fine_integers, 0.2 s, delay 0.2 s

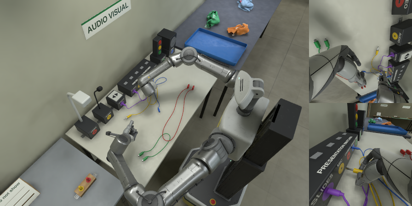R 721 -84 37, 49 -4 -87, -9 -100 0, 0, tips 18 39 121, 20 62 123, 7 48 68, -11 46 60. L 564 273 155, 30 -95 -8, 3 -7 100, 11, tips 17 -31 122, 18 -71 123, 7 -47 80, -11 -44 71. Base. Camera 95 737 1206, 34 -51 -79, -83 -56 0
72070,-8416,3664,30133,-1367,7930,47,1778,3853,12121,1952,6193,12276,715,4847,6784,-1119,4628,6043,56450,27257,15515,16336,2569,2270,1132,1651,-3119,12200,1782,-7051,12335,667,-4690,7994,-1081,-4375,7108,0,0,0

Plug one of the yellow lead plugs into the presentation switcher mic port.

72473,-8384,3610,30148,-1289,8008,23,1877,5449,11524,2240,4596,11380,715,4947,6583,-1119,4728,5843,56415,27248,15530,16340,2563,2270,1164,1663,-3106,12199,1781,-6947,12319,657,-4712,8027,-1083,-4392,7075,0,-4,5
